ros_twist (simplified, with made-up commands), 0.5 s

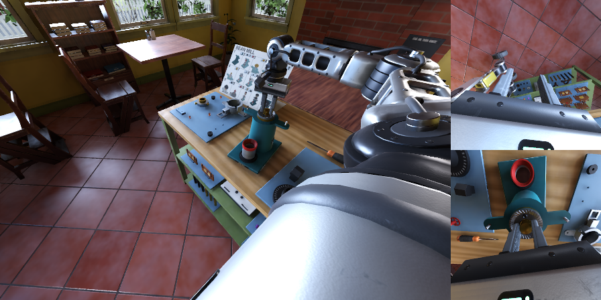R 398 -539 985, 0 1 -100, 96 29 0, 24. L 359 240 1003, 0 0 -100, 87 -50 0, 52. Base. Head -42 47. Camera 98 -53 1341, 51 -46 -73, -67 -74 0

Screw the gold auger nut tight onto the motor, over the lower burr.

right_twist: {linear: {x: 0.000, y: 0.001, z: -0.001}, angular: {x: 0.01, y: 0.00, z: -2.25}}
right_gripper: {position: 0.013}
left_twist: {linear: {x: 0.000, y: 0.000, z: 0.000}, angular: {x: 0.00, y: 0.00, z: 0.00}}
left_gripper: {position: 0.052}
cmd_vel: {linear: {x: 0.000, y: 0.000}, angular: {z: 0.000}}
head: {pan: 0.00, tilt: 0.00}
